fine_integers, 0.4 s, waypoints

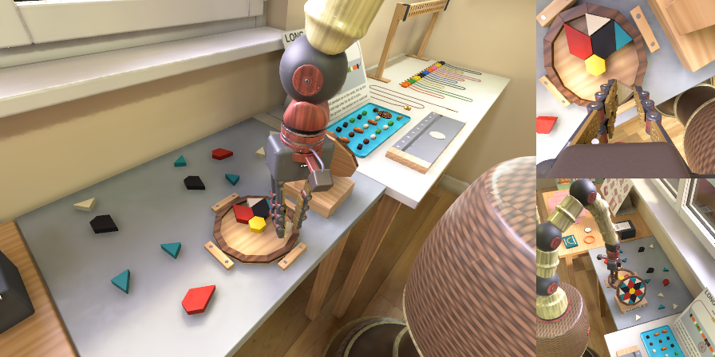R 297 339 816, 0 1 -100, -11 -99 -1, 25. Camera 7 527 1202, 69 -33 -64, -39 -92 5
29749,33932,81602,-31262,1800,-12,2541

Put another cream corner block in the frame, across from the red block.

29770,33912,81297,-31292,1830,28,2302
